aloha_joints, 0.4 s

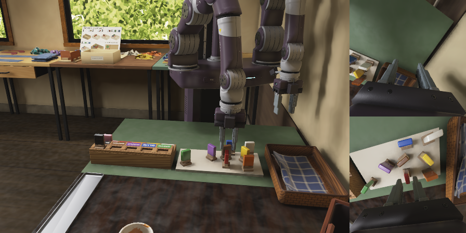R joints -11 43 11 112 0 13 34, 409 -122 92, 0 0 -100, 39 92 0, 28. L joints -8 -2 51 121 0 10 5, 276 161 146, 0 0 -100, 5 100 0, 50. Torso joints 673. Base. Camera 1214 -479 525, -91 20 -36, 21 98 0
[-0.132, -0.032, 0.884, 2.118, -0.008, 0.173, 0.090, 0.53, -0.190, 0.758, 0.201, 1.958, 0.003, 0.218, 0.591, 0.30, 0.673, 0.000, 0.000, 0.000]

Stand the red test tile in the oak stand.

[-0.132, -0.032, 0.884, 2.118, -0.008, 0.173, 0.090, 0.53, -0.187, 0.796, 0.216, 1.937, 0.003, 0.187, 0.588, 0.30, 0.673, 0.000, 0.000, 0.000]
